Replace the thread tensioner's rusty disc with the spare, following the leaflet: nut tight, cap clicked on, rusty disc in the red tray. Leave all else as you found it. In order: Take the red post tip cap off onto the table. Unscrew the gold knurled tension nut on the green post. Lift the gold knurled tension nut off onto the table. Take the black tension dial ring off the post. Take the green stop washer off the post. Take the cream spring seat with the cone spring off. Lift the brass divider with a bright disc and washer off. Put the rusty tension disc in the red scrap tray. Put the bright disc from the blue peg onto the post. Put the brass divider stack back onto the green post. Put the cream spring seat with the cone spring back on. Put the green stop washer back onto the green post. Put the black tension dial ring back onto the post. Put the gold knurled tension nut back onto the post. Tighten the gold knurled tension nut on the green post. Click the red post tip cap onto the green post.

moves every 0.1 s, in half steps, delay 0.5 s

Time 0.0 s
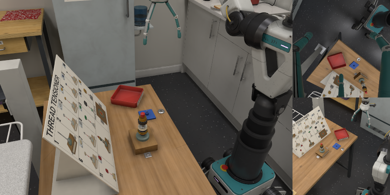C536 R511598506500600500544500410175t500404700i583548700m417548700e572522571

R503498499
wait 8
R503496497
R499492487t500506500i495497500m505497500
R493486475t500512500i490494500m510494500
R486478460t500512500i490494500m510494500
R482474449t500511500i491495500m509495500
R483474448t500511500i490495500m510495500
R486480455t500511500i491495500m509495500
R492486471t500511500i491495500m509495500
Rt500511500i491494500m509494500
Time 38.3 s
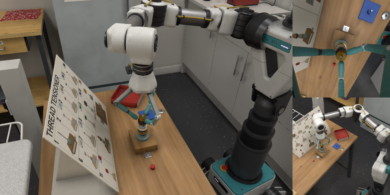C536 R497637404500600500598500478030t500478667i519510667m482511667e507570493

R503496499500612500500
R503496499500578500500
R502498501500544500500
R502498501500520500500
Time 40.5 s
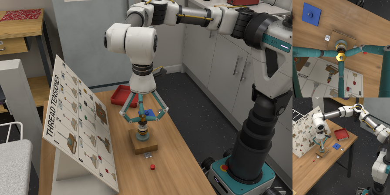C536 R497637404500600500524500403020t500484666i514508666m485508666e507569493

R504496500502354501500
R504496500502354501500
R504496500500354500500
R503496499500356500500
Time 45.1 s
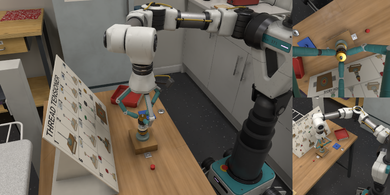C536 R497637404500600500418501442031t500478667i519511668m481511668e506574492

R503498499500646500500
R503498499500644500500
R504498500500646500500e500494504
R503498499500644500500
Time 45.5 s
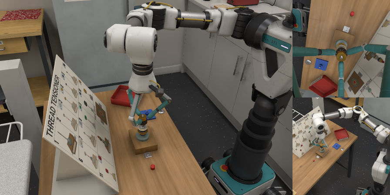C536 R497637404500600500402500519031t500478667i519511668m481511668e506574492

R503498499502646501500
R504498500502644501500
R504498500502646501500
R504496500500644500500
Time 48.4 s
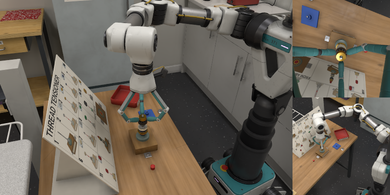C536 R497637404500600500509500400027t500480667i517510668m482510668e507568493

R504496500502476501500m508496495
R504496500500452500500t500506497i493495496m508496496
R503496499500416500500
R503496499500386500500e500502500
R503496499500366500500
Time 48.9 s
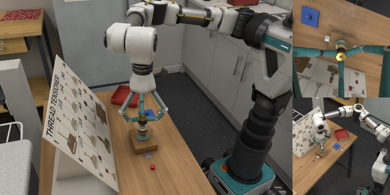C536 R497637404500600500510500401020t500484666i514508666m486508666e507568493

R503494499500358500500
R503496499500356500500
R503496499499356502500
R503496499499356502500
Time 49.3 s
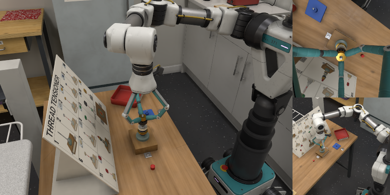C536 R497637404500600500555500416020t500483666i514508666m486508666e507569492

R504496500500354500500
R504496500500354500500
R503496499500354500500
R503496499500354500500
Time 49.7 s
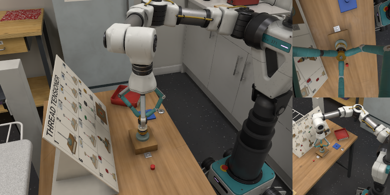C536 R497637404500600500596500472020t500484666i514508666m486508666e507570492

R503496499500356500500
R503496499500356500500
R503494499500356500500
R504496500500354500500e500500500
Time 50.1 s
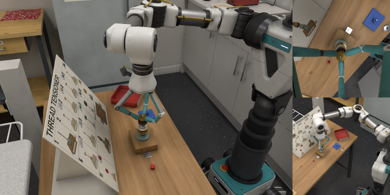C536 R497637404500600500586500551020t500483666i514508666m486508666e507571492

R504496500500354500500
R504496500498354499500
R504496500498354499500
R504496500500354500500
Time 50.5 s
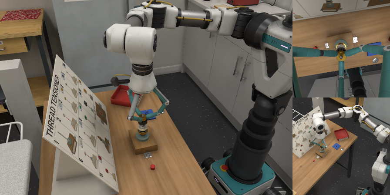C536 R497637404500600500512500599020t500484666i514508666m486508666e507573492

R504494500499354502500
R505494498500356500500
R504494500500356500500
R504496500500354500500
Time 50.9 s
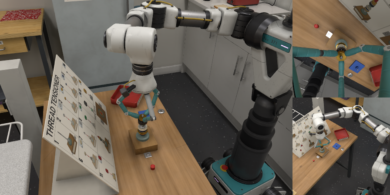C536 R497637404500600500444500583020t500484666i514508666m486509666e506573492

R504496500500354500500
R504496500500354500500
R504494500500358500500
R504494500500378500500
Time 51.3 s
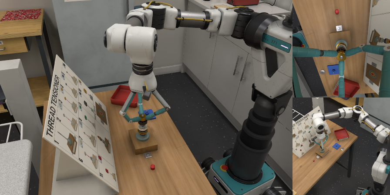C536 R497637404500600500400500506020t500484666i514508666m486509667e506574492

R504496500500404500500
R503496499500440500500
hold
R504496500499488502500
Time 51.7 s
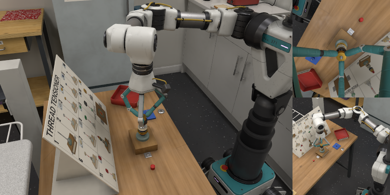C536 R497637404500600500421500439020t500484666i514508666m486509667e506575492

hold
hold
hold
Rt500503499i496498498m504497498
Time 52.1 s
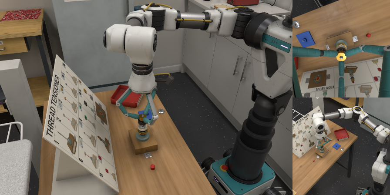C536 R497637404501600500454500411020t500484666i514508666m486509667e506575492

Rt500500501i499500500m501500500
Rt500499500i501500500m499500500
R503496499t500498500i502501500m499501500
Rt500498499m499501499
Rt500497499i502501499m498501499
Rt500499500i502501500
Rt500499500
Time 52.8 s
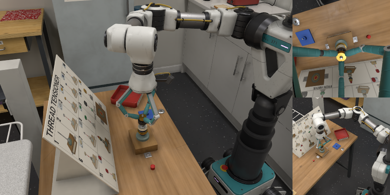C536 R497636404500600500455500411023t500483667i515509667m484510667e506575492

R503498499500512500500t500499501i502500501m499500501
R503498499500534500500i501500501e500494500
R503498499500566500500t500499501
R503498499500600500500t500499501
R504496500500624500500
R503496499500638500500
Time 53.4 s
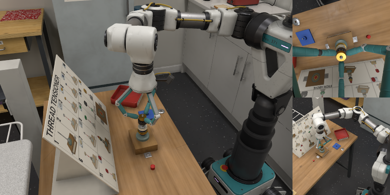C536 R497636404500600500452500412029t500479666i518510667m482511667e506575492

R503496499500642500500
R503498499500644500500
R503498499500646500500
R502498501500646500500i501500500
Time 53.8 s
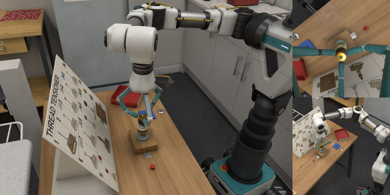C536 R497636404500600500413500450030t500478667i518511668m482511667e506574492

R503498499500646500500
R504498500500644500500e501490503
R504498500500644500500
R503496499500644500500
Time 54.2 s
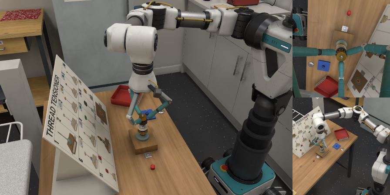C536 R497636404500600500402500519030t500478667i518511668m482511667e506574492

R503498499500646500500
R503498499500646500500
R503498499502646501500
R504498500502644501500
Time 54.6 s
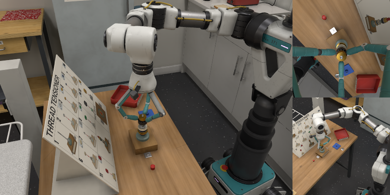C536 R497636404500600500455500590031t500478667i519511668m482511667e507572492

R503498499500644500500
R503498499500644500500
R502496501500646500500
R503496499500646500500
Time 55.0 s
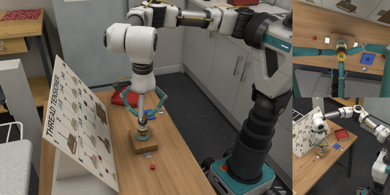C536 R497636404500600500535500594031t500478667i519511668m482511667e507572492

R503498499502646501500
R503498499502644501500e502490501
R503498499500644500500
R503498499500644500500
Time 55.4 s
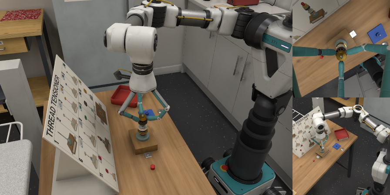C536 R497636404500600500588500548031t500478667i519511668m482511667e507571492

R504498500500644500500
R502498501500646500500
R503496499500634500500
R503496499500612500500
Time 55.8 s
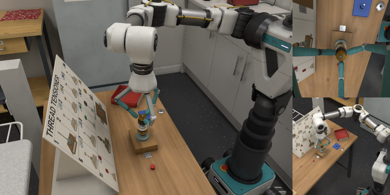C536 R497636404500600500595500469031t500478667i519511668m482511667e507570492

R503498499500578500500
R503498499500544500500
hold
hold
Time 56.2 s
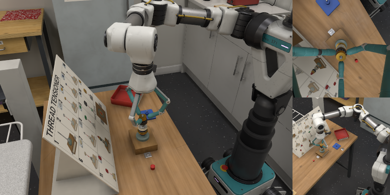C536 R497636404500600500543500410031t500478667i519511668m482511667e507569493

hold
hold
Rt500503500i497499500m502499500
Rt500505500i495498500m504497500
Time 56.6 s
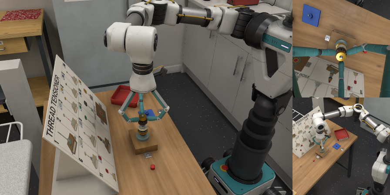C536 R497636404500600500510500401031t500478667i519511668m482511667e507568493

Rt500505500
Rt500504500i496498500m504498500
Rt500502498i497498498m503499498
Rt500505496i494496496m506497496
R503498499500496500500t500507495i492495494m509495494
R504498500500478500500i492495495
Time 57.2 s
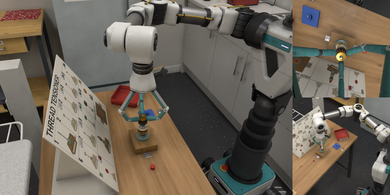C536 R497636404500600500510500401022t500483668i515509668m485509668e507568493

R504496500500454500500
R504496500500422500500m508495496
R503496499500394500500
R503496499500376500500e500502496
R503496499499368502500
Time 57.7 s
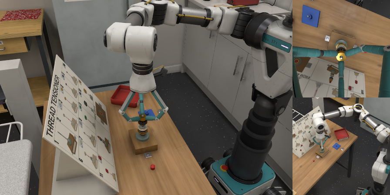C536 R497637404500600500516500401020t500484666i514508666m485508666e507568493

R503496499499364502500
R503496499499364502500
R503496499500364500500
R504496500502364501500
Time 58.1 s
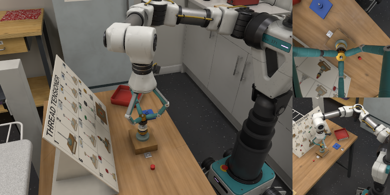C536 R497636404501600500560499420020t500484666i514508666m485508666e507569493

R504496500500364500500
R505496498499364502500
R504496500499364502500
R504496500499362502500
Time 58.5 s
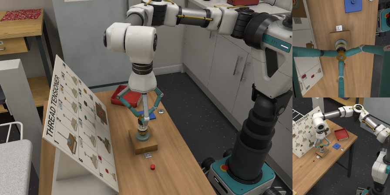C536 R497636404500600500600500493020t500484666i514508666m485508666e507570493

R503496499500362500500
R503496499500364500500
R503496499500364500500
R503498499500364500500
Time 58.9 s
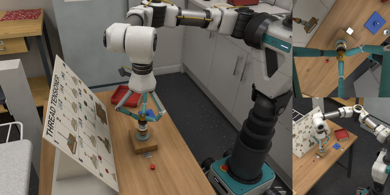C536 R497636404500600500582500557020t500484666i514508666m486508666e507571492

R503498499500364500500e500502500
R503498499500368500500
R503498499499386502500
R504498500499408502500
